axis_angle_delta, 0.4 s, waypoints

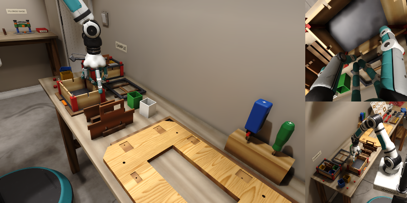R 480 -229 100, 2 3 -100, 99 -13 1, 8, tips 0 -11 145, 89 -29 145, 7 10 146, -7 11 146, -90 -29 145. Base. Camera 19 -942 484, 68 53 -51, 64 -77 7

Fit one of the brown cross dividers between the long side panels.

position: -2.4 -4.4 2.5; rotation: -0.03 -0.01 1.00 26.8; gripper: 1.2; thumb: 0.0 -0.3 0.1; index: 1.9 -0.6 -1.2; middle: 0.1 0.1 0.0; ring: -0.1 0.1 0.0; little: -1.8 -0.6 -1.2
base: 0.0 0.0 0.0
